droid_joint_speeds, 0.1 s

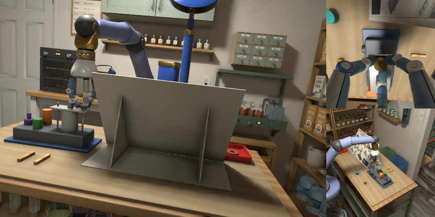R joints -8 33 -1 63 0 84 13, 593 70 157, 0 -1 -100, 100 -10 0, 21, tips 0 -19 147, 17 7 146, -13 13 146. Torso joints 500. Base. Camera 1144 658 313, -87 -45 -18, -47 88 11

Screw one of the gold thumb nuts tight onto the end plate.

[-0.24, 0.03, -0.41, -0.05, 0.20, 0.04, 2.07, 0.96, 0.000, 0.000, 0.000, -0.006, 0.013, 0.005, -0.022, -0.019, -0.002, 0.000, 0.000, 0.000, 0.00]
